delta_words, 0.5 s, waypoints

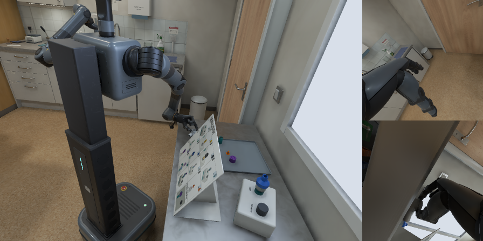R 136 669 1051, 38 11 -92, 91 -20 36, 14, tips 15 26 123, 25 67 125, 6 45 64, -14 42 57. L -536 263 1433, 0 100 0, -59 0 -81, 96, tips 17 13 122, 29 -106 123, 6 -107 125, -18 -107 121. Base. Camera 1526, 4 50 86, 100 -8 0

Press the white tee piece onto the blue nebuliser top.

R left 3 up 8 away 8 tipaway 0 open 18t501488500i501513500m500499506r500498506 L right 0 B500500500
